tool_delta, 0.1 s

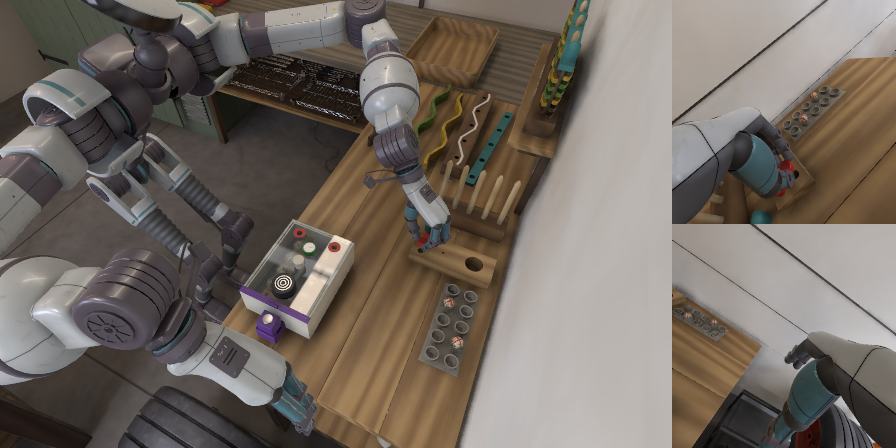R -116 597 171, -1 100 0, 90 1 -44, 119, tips 21 -14 152, 30 130 154, 6 130 155. L 206 797 592, 4 100 -3, -74 5 67, 13, tips 22 -40 153, 34 -74 154, 9 -73 154. Base. Camera 880, -1 78 63, 100 2 0

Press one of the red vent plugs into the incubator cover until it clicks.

R500500500t500500500i500500500m500500500 L512511493500500500487t502485496i498509497m500507497 B500500500
